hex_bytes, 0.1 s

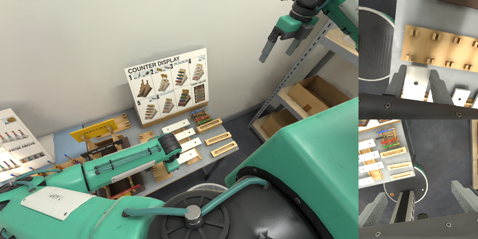R 353 325 494, 0 100 0, 92 0 39, 110. L -17 716 230, -3 100 2, -45 -3 89, 40. Base. Camera 1580, 4 83 55, 100 -5 0

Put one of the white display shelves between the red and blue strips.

8008008008008008000009158027A77CB8187FDA9E800800800
